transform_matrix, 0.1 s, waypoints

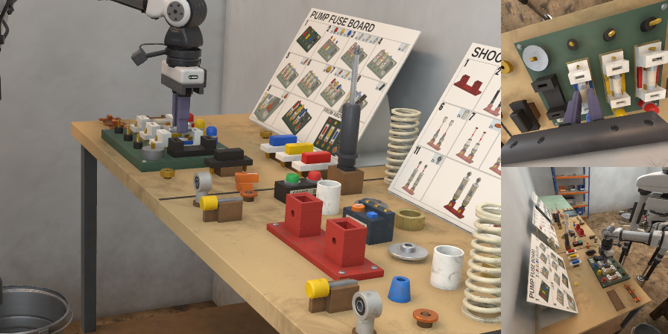R 599 -192 828, 0 1 -100, 57 82 1, 13. Base. Camera -728 -1085 1208, 84 46 -28, 50 -87 6
matrix: -0.822 0.569 -0.002 0.599 0.569 0.822 0.011 -0.192 0.008 0.008 -1.000 0.828; gripper: 0.013
base: 0.000 0.000 0.000

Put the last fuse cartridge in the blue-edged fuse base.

matrix: -0.817 0.576 -0.004 0.599 0.576 0.817 0.007 -0.192 0.007 0.003 -1.000 0.815; gripper: 0.000
base: 0.000 0.000 -0.001
